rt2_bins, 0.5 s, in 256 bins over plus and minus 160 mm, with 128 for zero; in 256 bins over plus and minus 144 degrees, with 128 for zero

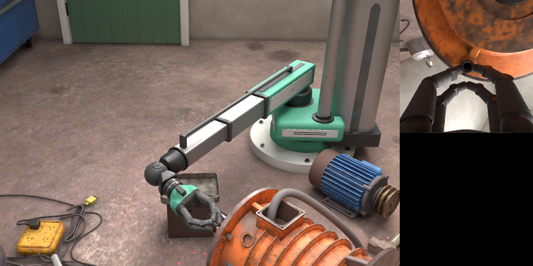R 383 915 304, -71 68 -16, -69 -63 36, 14, tips 17 -11 145, 18 18 146, -18 5 143, -18 -5 143. Camera 349 1907 1184, 6 -86 -51, -100 -6 -1

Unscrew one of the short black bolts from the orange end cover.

0 128 127 129 130 126 128 206 128 110 135 128 154 138 128 150 137 128 107 137
